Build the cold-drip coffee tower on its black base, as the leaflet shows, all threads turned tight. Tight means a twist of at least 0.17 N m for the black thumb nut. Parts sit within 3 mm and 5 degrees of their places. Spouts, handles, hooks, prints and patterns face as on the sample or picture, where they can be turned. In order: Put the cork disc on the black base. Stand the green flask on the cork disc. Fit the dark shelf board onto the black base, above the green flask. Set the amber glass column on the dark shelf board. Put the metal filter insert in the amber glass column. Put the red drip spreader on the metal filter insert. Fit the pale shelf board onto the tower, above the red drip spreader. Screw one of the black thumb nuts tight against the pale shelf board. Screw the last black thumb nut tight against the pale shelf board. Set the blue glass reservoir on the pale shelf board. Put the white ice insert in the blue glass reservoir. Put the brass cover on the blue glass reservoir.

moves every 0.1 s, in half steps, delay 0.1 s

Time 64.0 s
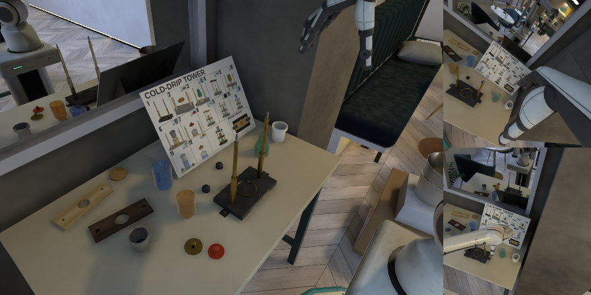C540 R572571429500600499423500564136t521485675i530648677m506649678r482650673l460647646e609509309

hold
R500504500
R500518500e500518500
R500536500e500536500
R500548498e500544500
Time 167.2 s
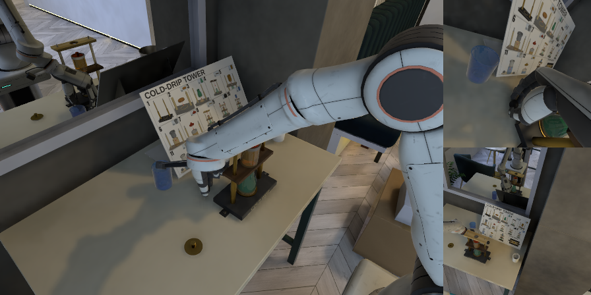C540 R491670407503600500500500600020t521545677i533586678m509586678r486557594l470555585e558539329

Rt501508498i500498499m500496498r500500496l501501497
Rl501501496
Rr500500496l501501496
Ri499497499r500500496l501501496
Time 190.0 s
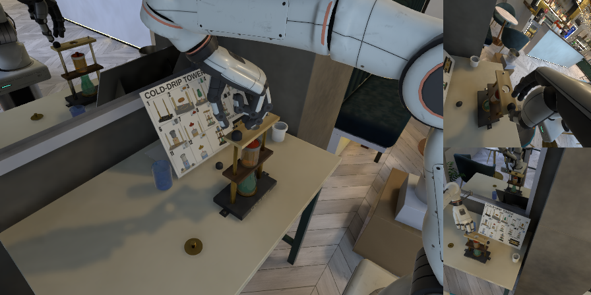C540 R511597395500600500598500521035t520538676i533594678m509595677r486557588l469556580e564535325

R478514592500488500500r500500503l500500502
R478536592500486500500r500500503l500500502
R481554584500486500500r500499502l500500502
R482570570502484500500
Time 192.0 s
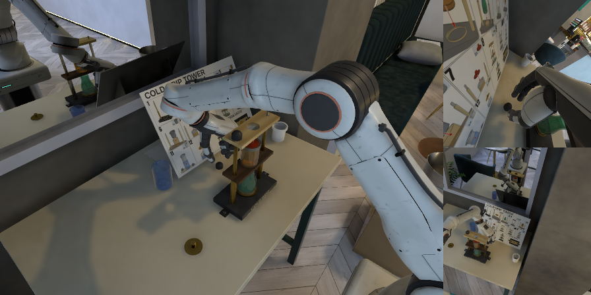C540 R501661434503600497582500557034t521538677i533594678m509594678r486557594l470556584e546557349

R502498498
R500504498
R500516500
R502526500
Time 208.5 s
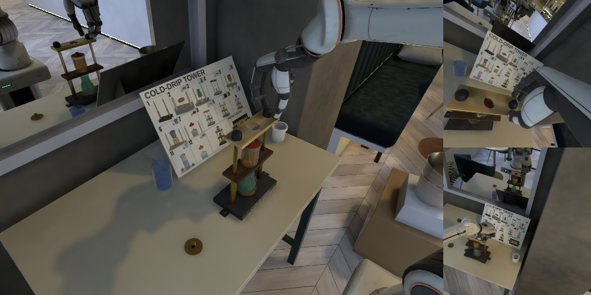C540 R534604418500600500450500587037t521537677i534595678m509595678r486557594l469555585e598527299

hold
hold
R500504498t500507500i500493500m500495500
R500508498t500512500i500488500m500489500
Rt500502499i500498499m500499500
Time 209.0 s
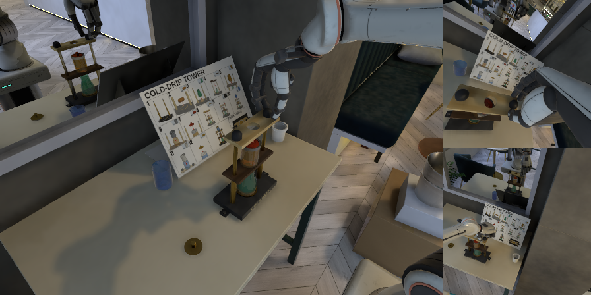C540 R534605418500600500450500587029t521541677i534591679m509592678r486557594l469555585e598527299

R500500500500504502500t501509498i499495499m500496499r500501498l501500499
R500500500500520502500t502519495i499491497m499492497r500500496l501501496
R500500498500538500500t503528491i498486496m499486495r500500496
R498500500500548498500i498487496r500500496l501501496
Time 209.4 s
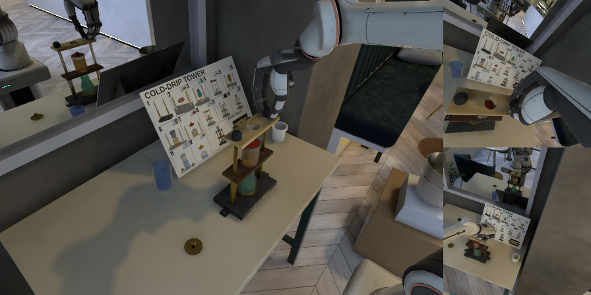C540 R534605418499600499460501591017t520548676i534586678m509587677r486557591l470556582e598527299

R498500500500552498500t505526491i498487496m500488495r500500496l501501497
R500500500500554498500r500500496l501501497
R502500500500556498500t509525491r500501496l500501497
R502498502500556498500t511525491m499486494r500501496l500500497
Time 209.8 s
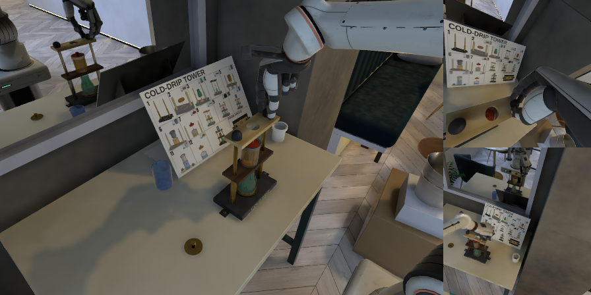C540 R533606418499600499498501600015t515549676i534583677m509588677r486557586l470557578e598527300

R502498502500556498500r499501496l500501497
R502498502500554498500
R502498502498556498500t513525492r499501497l500501497
R502498500498556500500
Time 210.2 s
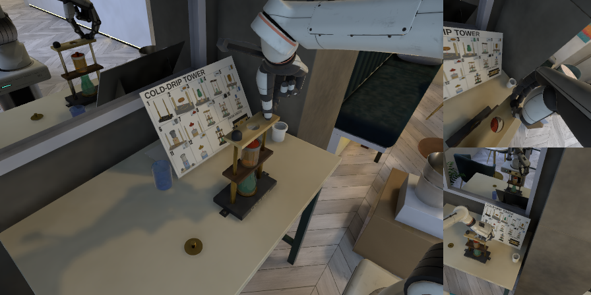C540 R533605418499600500539500592014t514549675i535583677m509587677r486558582l469559574e593527306

R502498500498556500500t515525492r500502498
R502498500498556498500
R502498500498556498500
R502498500498554500500t516526491i496489496r499502499
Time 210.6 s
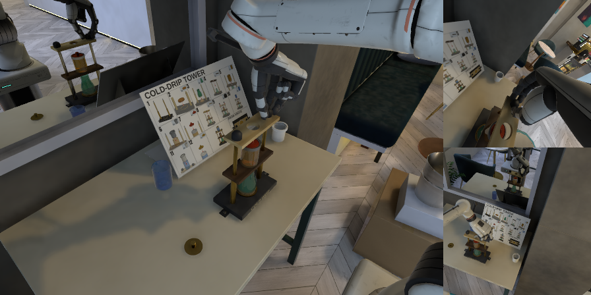C540 R533605418499600501573500568015t518549676i535583677m509588677r486560580l469559572e584528315

R504500498496556500500
R506500497496558500500
R505500494496558500500t504524491m499485494
R505500492496556500500t499523492
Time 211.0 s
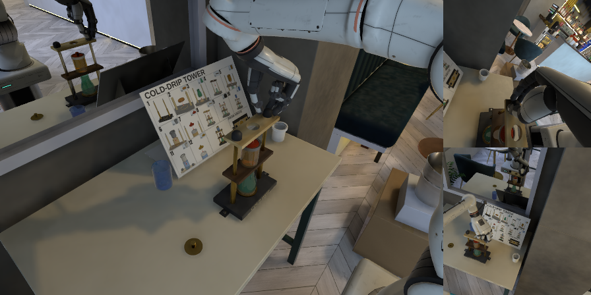C540 R533605419499600501595500532010t530552675i533580677m509588678r485561579l469559572e575532326

R503500490496554500500t495519493i498493497m499483493
R503500488496540500500
R501500488496518500500t496521492i499494498
Rt496523492i499493498m499486495
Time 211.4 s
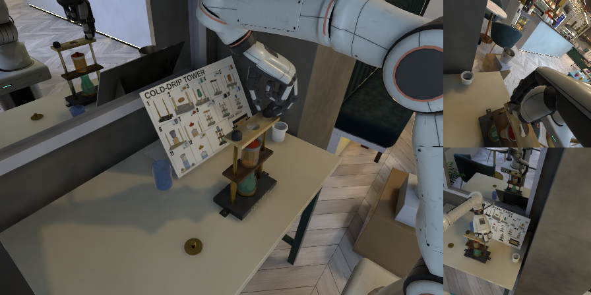C540 R533605420500600501600500501010t528552676i533579676m509588678r485561579l469559572e568537335

hold
Rt497521493i498494498m499487495
Rt498509497i499497499m499494498
R502498486t500500499i500500499m500500499l500500501
R502498486498480502500t500499500i500501500m500501500l500500501
R501498488498452502500t500499500i500501500m500502500l501500500
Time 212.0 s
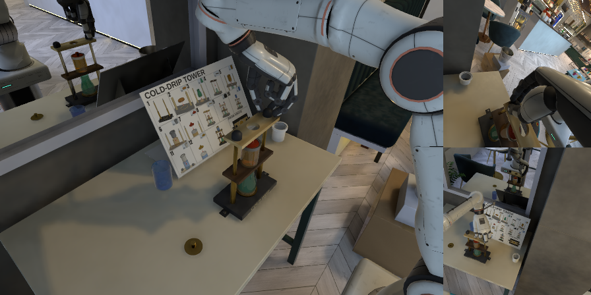C540 R533605420500600500600500500013t528550676i534579677m509589679r485561579l469559572e568538336

R501498488498438500500t499499500i499502500m500502500l501500500
R501500492500434500500t498497499i499502499m500504499
R501500494500434502500t494492500i500509500m500505500r501497504l501497504
R501498494500434502500t492491500i500511500m500502500r501495506l501496505
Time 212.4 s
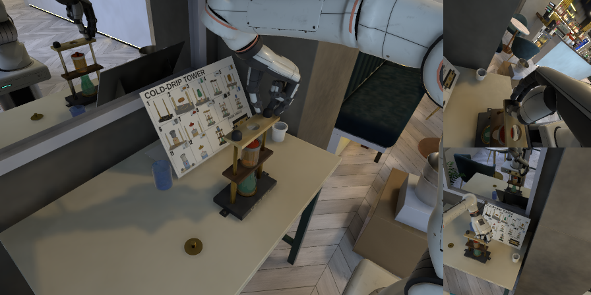C540 R533605419500600500592500540020t529547676i534584677m509592678r485561579l469559572e575532325

R500498496500434502500i500510501r500500507l501498507
R500498496502432502500t498498501i500503501r500499505
R502498496502432502500l501500503
R502496496502434502500t500501500r500500503l501500502
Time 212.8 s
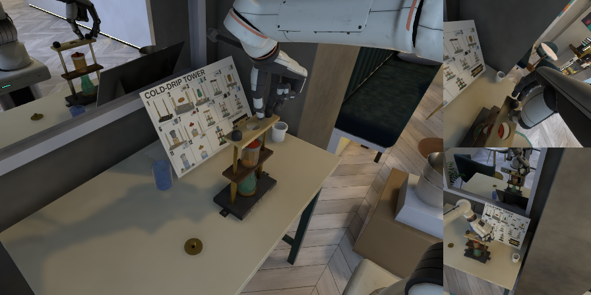C540 R533605418500600499561501579035t522538676i534596678m509594678r486558587l469556580e586528314

R502498498502434502500i500499500r500500503l501500502
R502498498502434502500r500500503l500500503
R502498498502434502500r500500503
R502498498502436502500m500499500r500500503l500500502
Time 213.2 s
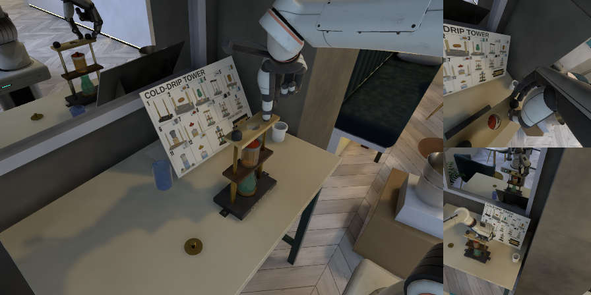C540 R534605418501600498516501599034t522539676i534594678m509594678r486557591l470555583e595526304

R502498500502452502500t499505500i500494500m500493500
Rt499511500i500489500m500489500
R500500500502496502500t500503499i499499499m500498499l501500500
Rt501511497i499496498m499495497r500500497l501501497
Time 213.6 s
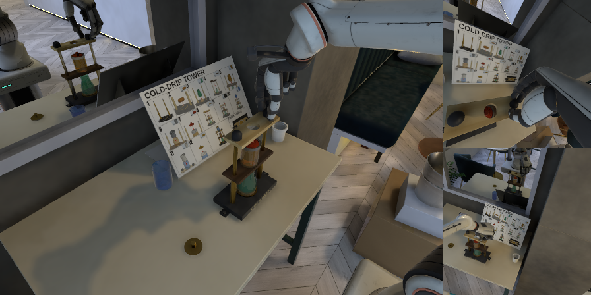C540 R534605418501600499483501599022t521544676i534588678m509588678r486557594l469555585e598527300

R500500498502514502500t502519494i498493497m499491496r500500496
R500498500500538500500t502520494i499490498m499490496r500500496l501501496
R500498500500554500500t503520493m500490496r500500496l501501496
R500498500500556500500t505522493i498490497m500488495r500500496
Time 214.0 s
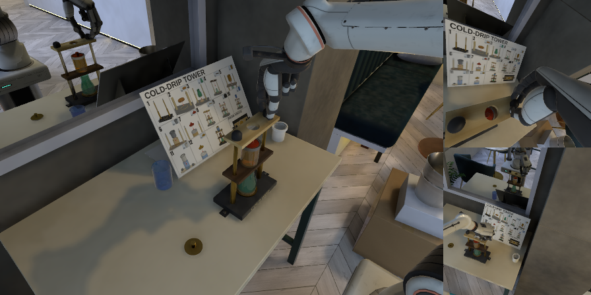C540 R534606418500600499496501600017t520548675i533586677m509587677r486557590l470557581e597526300

R500498500500556498500i498491497r500501496l500501497
R500498500498560498500t508522493m499488495r500501496l500500497
R502498500498558498500t510522493r499501496l500501497
R504500500498556498500t510518494i498493497m499489495r499501496l500501497
